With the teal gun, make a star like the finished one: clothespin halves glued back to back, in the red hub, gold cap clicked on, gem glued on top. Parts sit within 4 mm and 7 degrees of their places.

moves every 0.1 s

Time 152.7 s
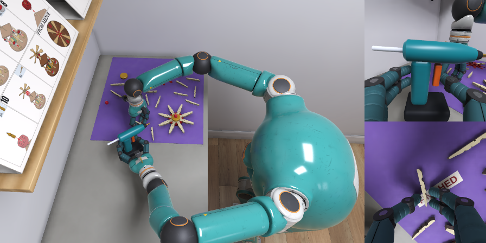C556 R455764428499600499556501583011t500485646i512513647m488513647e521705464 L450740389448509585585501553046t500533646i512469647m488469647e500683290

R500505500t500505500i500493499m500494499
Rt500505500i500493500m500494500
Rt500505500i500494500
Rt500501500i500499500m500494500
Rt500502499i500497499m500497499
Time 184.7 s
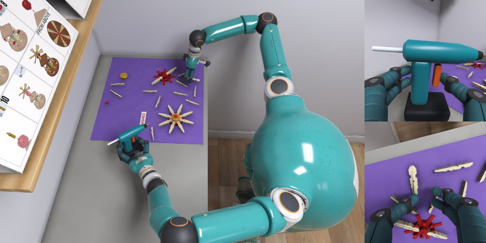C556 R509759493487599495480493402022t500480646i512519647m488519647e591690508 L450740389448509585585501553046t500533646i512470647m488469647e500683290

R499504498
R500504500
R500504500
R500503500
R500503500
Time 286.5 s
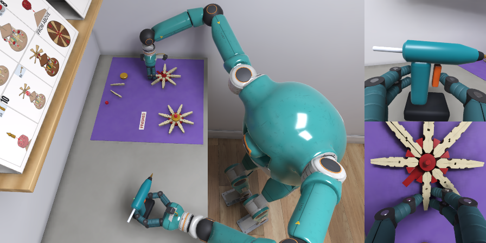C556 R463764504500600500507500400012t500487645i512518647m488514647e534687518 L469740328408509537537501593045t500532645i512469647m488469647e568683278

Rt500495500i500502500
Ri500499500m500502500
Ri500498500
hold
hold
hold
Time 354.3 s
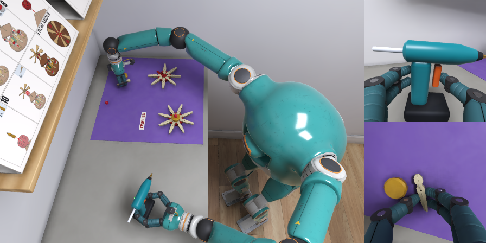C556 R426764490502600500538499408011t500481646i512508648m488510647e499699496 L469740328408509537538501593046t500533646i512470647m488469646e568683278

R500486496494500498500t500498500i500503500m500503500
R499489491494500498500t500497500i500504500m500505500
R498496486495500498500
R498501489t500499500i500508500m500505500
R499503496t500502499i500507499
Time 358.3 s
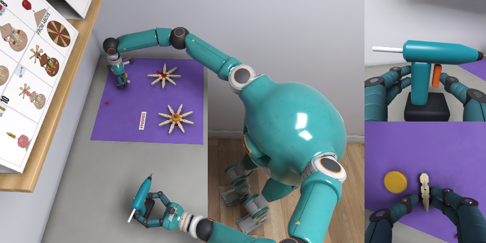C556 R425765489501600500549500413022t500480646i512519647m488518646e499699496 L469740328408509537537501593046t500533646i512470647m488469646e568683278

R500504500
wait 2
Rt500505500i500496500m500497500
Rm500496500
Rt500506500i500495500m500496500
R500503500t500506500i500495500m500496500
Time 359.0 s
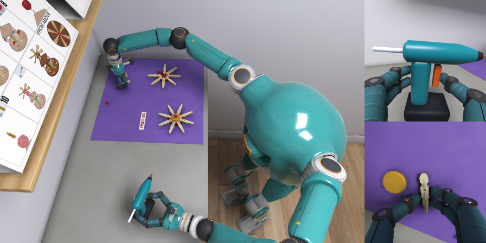C556 R425765489501600500549500413017t500483646i512518647m488516646e499700496 L469740328408509537537501593046t500533646i512470647m488469646e568683278

Rt500506500i500495500m500496500
Rt500506500i500494500m500496501
Rt500501499m500495500
Ri500496499m500501500
Rt500505498i500496498m500497498
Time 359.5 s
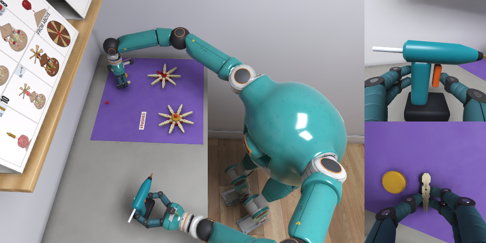C556 R425764489501600500549499413011t500486646i512516647m488512647e499700496 L469740328408509537537501593046t500533646i512470647m488469646e568683278

Rt500510497i500494498m500496498
Rt500510497i500493498m500494498
Ri500492498m500494498
hold
Rm500493497
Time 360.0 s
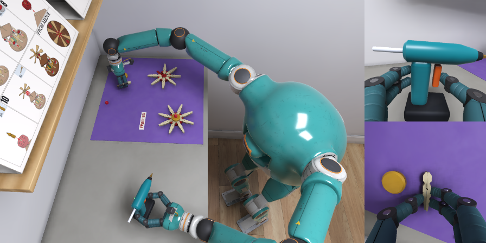C556 R425765489501600500549499413008t500489645i512516647m488513647e499700496 L469740328408509537538501593046t500533646i512470647m488469646e568683278

hold
hold
hold
Rm500494498
hold
hold
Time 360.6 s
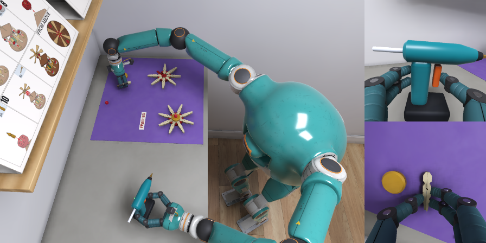C556 R425765489501600500549499413008t500489645i512516647m488512646e499700496 L469740328408509537537501593046t500533646i512470647m488469646e568683278

hold
hold
hold
hold
hold
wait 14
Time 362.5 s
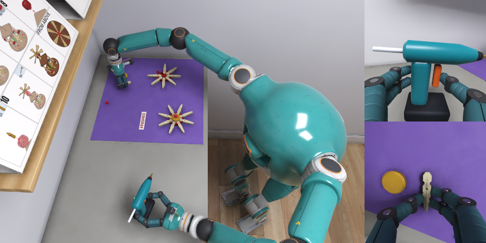C556 R425765489501600500549499413008t500489645i512516647m488512646e499700496 L469740328408509537537501593046t500533646i512470647m488469646e568683278

hold
hold
hold
hold
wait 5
R500501501
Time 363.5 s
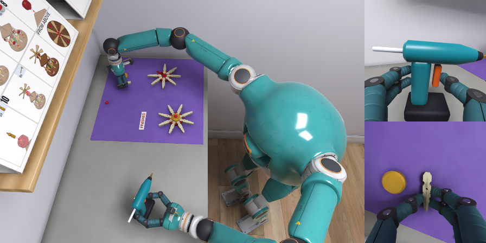C556 R425765489501600500549499413008t500489645i512516647m488512646e499700496 L469740328408509537537501593046t500533646i512470647m488469646e568683278

R500497501
R500487502t500507497i500492497m500493497
R503478503500502500500
R514477510500512500500
R526481518500523500500i500493498
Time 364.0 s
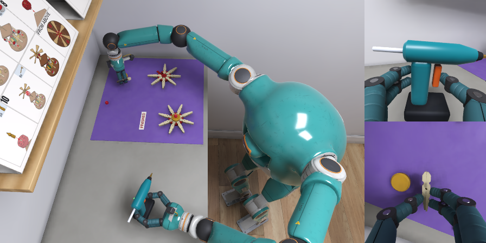C556 R426758490501600500547500412007t500489646i512515647m488512646e501697499 L469740328408509537538501593046t500533646i512470647m488469646e568683278

R538488528500534501500m500494498
R545496533499541501500
R548501535499544500500
R547504534499543499500
R543506531499539500500e541487517
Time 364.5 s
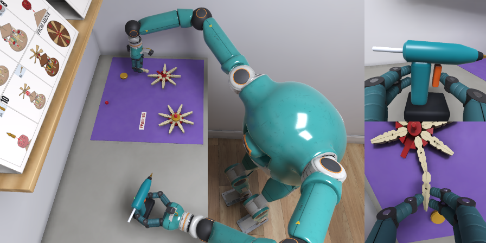C556 R450755508500600500472500404007t500489646i512515647m488512646e524686514 L469740328408509537538501593046t500533646i512470647m488469646e568683278

R538506527499534500500
R528505520499525500500
R517504513500516499500
R508502506500508499500
hold
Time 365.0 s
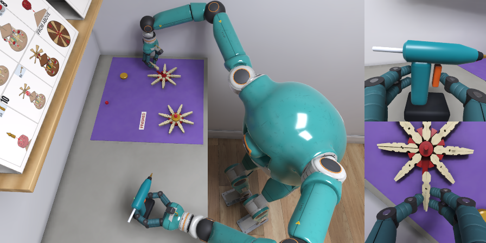C556 R463757517501600499436500423007t500489646i512515647m488512646e536683518 L469740328408509537538501593046t500533646i512470647m488469646e568683278

R500500500500500500500
R500500500
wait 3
R501508501500501500500
R502515502500502501500
R502514501
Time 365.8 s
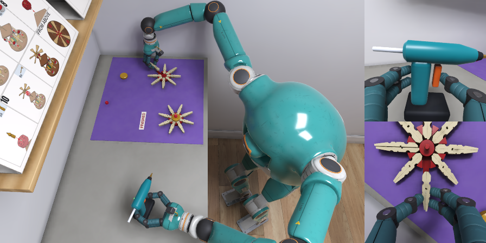C556 R463760518501600499435500424007t500489646i512515647m488512646e536683518 L469740328408509537537501593046t500533646i512470647m488469646e568683278

R502509499
R504505497
R505502495
R506500493
R506500493
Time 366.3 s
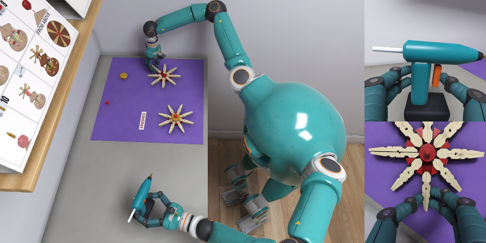C556 R466763516500600499434499425007t500489646i512515647m488512646e538682518 L469740328408509537538501593046t500533646i512470647m488469646e568683278

R506500494
R505500495
R503502497
R501504499t500506498i500495499m500495499
Rt500502499i500498499m500498499
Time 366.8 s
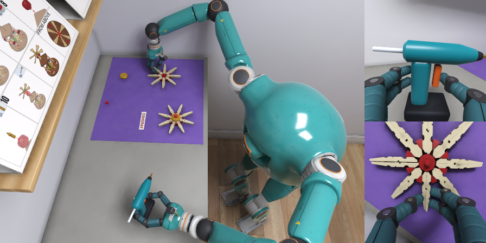C556 R468764514500600499434499425008t500489646i512515647m488512646e539681518 L469740328408509537537501593046t500533646i512470647m488469646e568683278

Rt500499500i500501500m500501500
Rt500498500i500502500m500502500
Rt500497500i500503500m500503500
Rt500496500i500504500m500504500
Rt500494500m500504500
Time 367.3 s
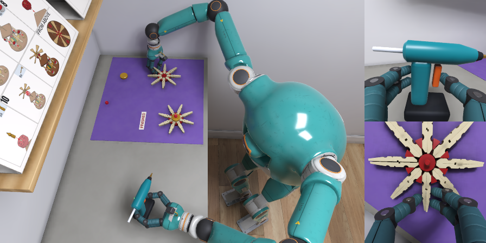C556 R468764514500600499434499425014t500485646i512519647m488515646e539681518 L469740328408509537537501593046t500533646i512470647m488469646e568683278

Ri500500499
Ri500498500
Ri500498500
hold
hold
R499487499e503502502
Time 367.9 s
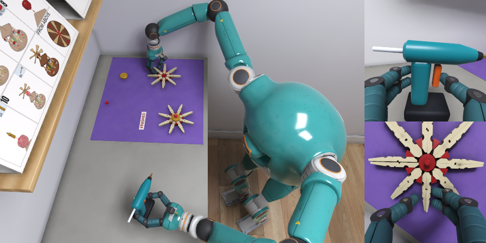C556 R468764514500600499434499425020t500481646i512518647m488518647e539681518 L469740328408509537537501593046t500533646i512470647m488469646e568683278

R494475498500501500500t500496500i500504500m500504500
R476474495500506500500t500488500i500512500m500512500
R456482490500512500500t500486500i500514500m500515500
R443492486500515500500
R439499485500515500500i500506500
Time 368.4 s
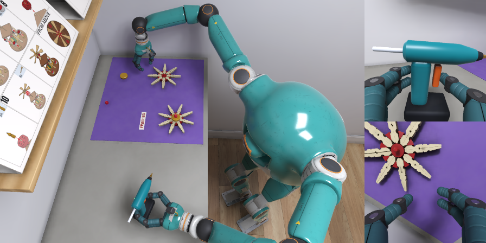C556 R451754510500600499424499435045t500468646i512530647m488531647e526686514 L469740328408509537537501593046t500533646i512470647m488469646e568683278

R442503486500514500500
R449505488501513500500
R462505491501510501500
R475504494501507501500
R488501498
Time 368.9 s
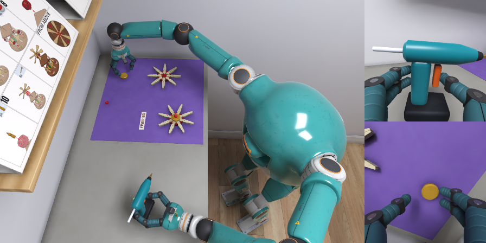C556 R427756504500600500412500452049t500466646i512532647m488533647e502698500 L469740328408509537537501593046t500533646i512470647m488469646e568683278

hold
hold
hold
hold
R498507500499500501500
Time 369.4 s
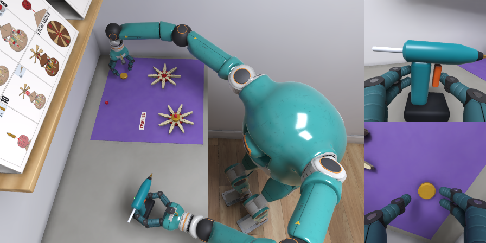C556 R426756503500600500412500453049t500466646i512532647m488533647e501698499 L469740328408509537538501593046t500533646i512470647m488469646e568683278

R497514500499501502500
R498516500
R499513500
R499511500
R500510500
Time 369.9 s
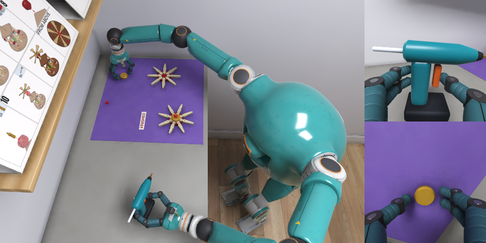C556 R425763503498600499412498453049t500466646i512532647m488533647e501700499 L469740328408509537537501593046t500533646i512470647m488469646e568683278

R500506500
R500502500
hold
Rt500504500i500495500m500496500
Rt500505500m500495500
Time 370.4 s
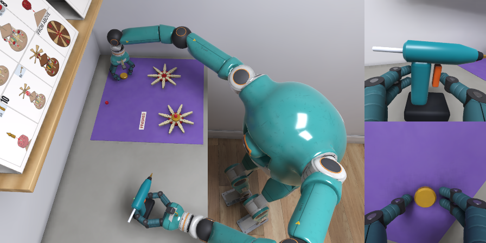C556 R426765504499600499411499454047t500467646i512531647m488532647e501701499 L469740328408509537537501593046t500533646i512470647m488469646e568683278

Rt500505500i500495500m500495500
Rt500505500i500494500m500495500
Rt500506500i500494500m500495500
Ri500494500m500495500
Ri500494500m500495500
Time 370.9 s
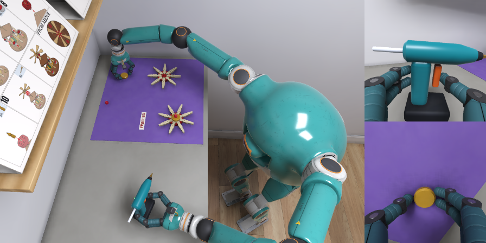C556 R426764504499600500411499454038t500469646i512523647m488525647e501701499 L469740328408509537538501593046t500533646i512470647m488469646e568683278

Rt500506499i500494500m500495500
Rt500507499i500494500m500495500
Rt500502500i500499500m500495500
Rt500505499i500498499m500498499
Rt500508498i500495498m500496499
Rt500509497
R499500499t500509498m500496499
R499497499
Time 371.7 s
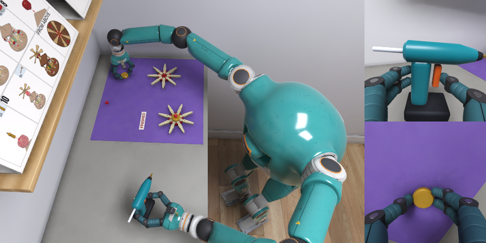C556 R426765503499600499411499453032t500470645i512519647m488521647e501701499 L469740328408509537537501593046t500533646i512470647m488469646e568683278

R499494500t500507499
R500494500t500506499i500496499m500497499
hold
R500499500
Rm500496499
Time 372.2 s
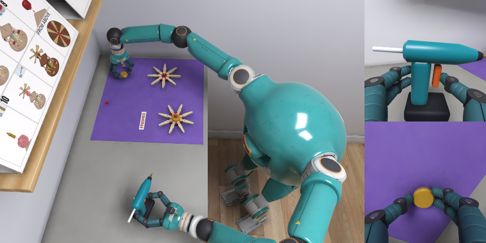C556 R425763503498600499412498453032t500471646i512519647m488522647e501700499 L469740328408509537537501593046t500533646i512470647m488469646e568683278

hold
R501498500
R502489500
R506480501500499500500
R521479501500493500500
R538482502500487500500
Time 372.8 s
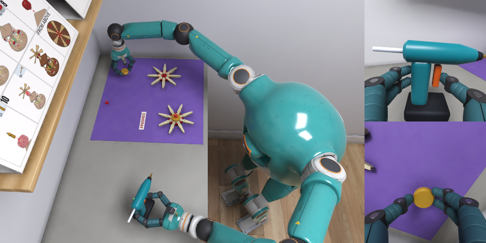C556 R429756503498600499414498450032t500471646i512519647m488522647e506696503 L468740328408509537538501593046t500533646i512470647m488469646e568683278

R550488502500484500500
R555493502500483499500m500495498
R557498501500482498500t500507498i500495498e551479522
R556501501500482499500i500494498m500494498
R550504501500484499500t500508498
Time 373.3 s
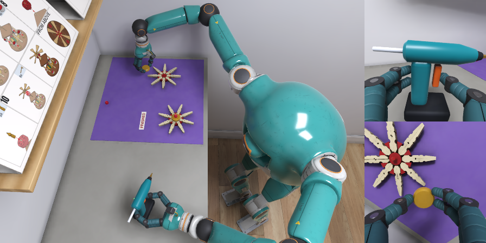C556 R458753505499600500434499425032t500471645i512519647m488522646e532683517 L469740328408509537538501593046t500533646i512470647m488469646e568683278

R544504502500486498500
R532503501500489499500
R520502500500493499500t500506499i500495499m500495499
R509502500t500505499i500496499m500496499
R503501500
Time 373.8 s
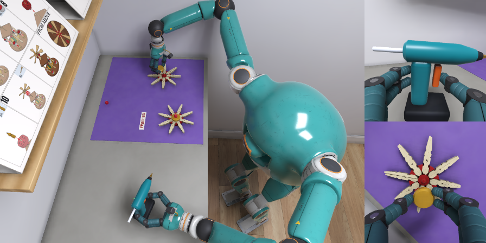C556 R473754505500600500447500415032t500471646i512519647m488522646e545679519 L469740328408509537538501593046t500533646i512470647m488469646e568683278

hold
hold
R505503496
R510507492
R512508491e509501502
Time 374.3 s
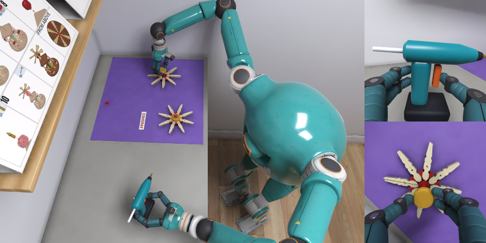C556 R476756503500600500447500415032t500471646i512519647m488522646e547679519 L469740328408509537538501593046t500533646i512470647m488469646e568683278

R511507492
R506507495
R502508499
R500508500
R500507500
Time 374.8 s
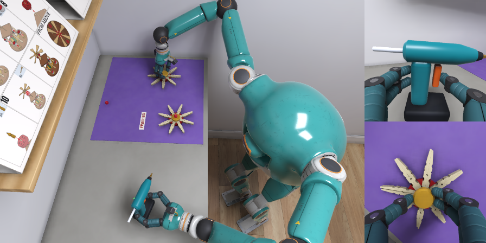C556 R479760502500600500447500415032t500471646i512519647m488522646e548679519 L469740328408509537537501593046t500533646i512470647m488469646e568683278

hold
Rt500504499i500497499m500497499
R500500500t500501500i500499500m500499500
Rt500499500i500501500m500501500
Rt500498500i500502500m500502500
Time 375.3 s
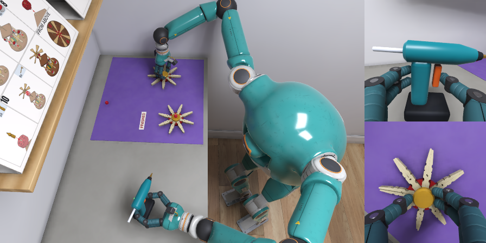C556 R479761502500600500447500415034t500469646i512520647m488523647e548679519 L469740328408509537537501593046t500533646i512470647m488469646e568683278

Rt500497500i500504500m500504500
Rt500496500i500504500m500504500
Rt500498500i500507500m500506500
Rt500501500i500507500m500504500
Rt500503500
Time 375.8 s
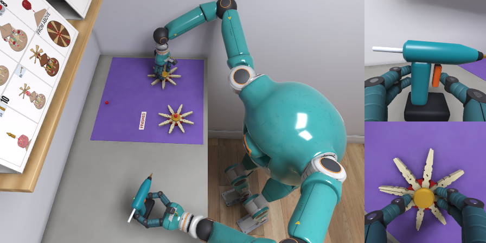C556 R478761502500600500447500415044t500466646i512526647m488528647e548679519 L469740328408509537537501593046t500533646i512470647m488469646e568683278

hold
hold
R500494501
R500489503
R500488503500500501500
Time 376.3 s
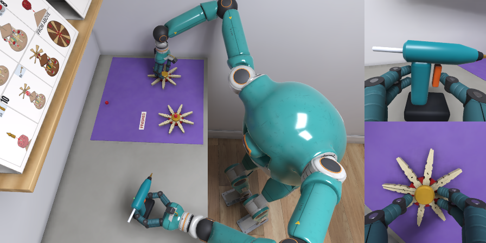C556 R478758502500600500447500415043t500469646i512529647m488529647e548679519 L469740328408509537537501593046t500533646i512470647m488469646e568683278

R500491503
hold
R499498501
hold
Rt500506500i500494500m500495500
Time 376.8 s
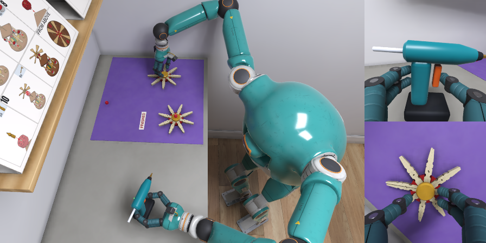C556 R478756503500600500447500415043t500469646i512529647m488529647e549678519 L469740328408509537537501593046t500533646i512470647m488469646e568683278

hold
Rt500506500i500494500m500495500
Rt500506500i500494500m500495500
Rt500506500i500494500m500495500
Rt500506500i500494500m500495500
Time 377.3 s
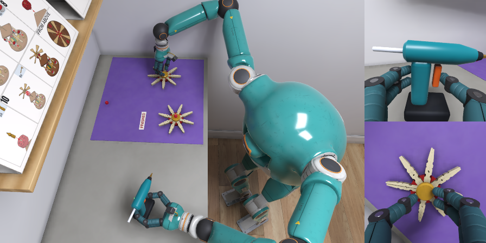C556 R478756503500600500447500415024t500479646i512520647m488521647e549678519 L469740328408509537537501593046t500533646i512470647m488469646e568683278

Rt500506500i500494500m500495500
Rt500506500i500494500m500495500
Rt500506500i500494500m500495500
Rt500506500i500494500m500495500
Rm500495500
